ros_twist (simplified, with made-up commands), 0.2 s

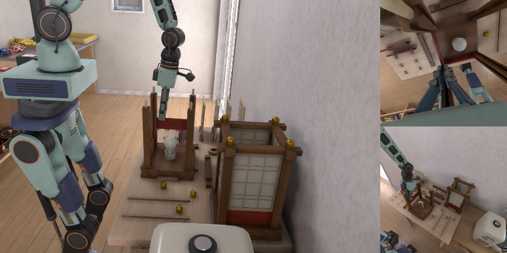R 371 34 176, -13 1 -99, -3 -100 -1, 5. Base. Camera 473 -1001 601, 0 91 -41, 100 2 4

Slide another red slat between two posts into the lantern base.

twist: {linear: {x: 0.000, y: 0.001, z: -0.195}, angular: {x: 0.00, y: 0.00, z: 0.00}}
gripper: {position: 0.000}
cmd_vel: {linear: {x: 0.000, y: 0.000}, angular: {z: 0.00}}
